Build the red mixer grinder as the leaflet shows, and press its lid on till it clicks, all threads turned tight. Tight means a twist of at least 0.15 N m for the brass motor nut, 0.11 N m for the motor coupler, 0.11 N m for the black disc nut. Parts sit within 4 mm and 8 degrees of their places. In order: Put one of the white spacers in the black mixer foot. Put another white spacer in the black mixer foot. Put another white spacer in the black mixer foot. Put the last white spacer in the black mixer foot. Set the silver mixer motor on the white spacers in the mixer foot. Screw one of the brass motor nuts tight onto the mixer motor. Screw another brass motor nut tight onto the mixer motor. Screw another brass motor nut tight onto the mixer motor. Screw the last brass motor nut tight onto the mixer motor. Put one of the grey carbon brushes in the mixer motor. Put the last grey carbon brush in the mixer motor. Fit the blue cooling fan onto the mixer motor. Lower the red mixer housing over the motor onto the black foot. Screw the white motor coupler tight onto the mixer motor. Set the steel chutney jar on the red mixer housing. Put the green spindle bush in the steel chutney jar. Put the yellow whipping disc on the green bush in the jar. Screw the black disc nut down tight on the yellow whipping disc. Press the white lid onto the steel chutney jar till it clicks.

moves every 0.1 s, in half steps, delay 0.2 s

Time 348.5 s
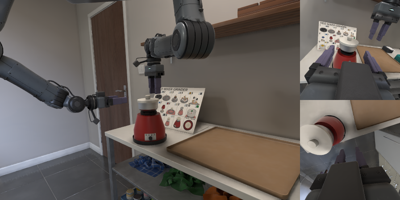C508 R506519460500600500556500417034e530475373 L464525468583500556556500417094e378472380

done
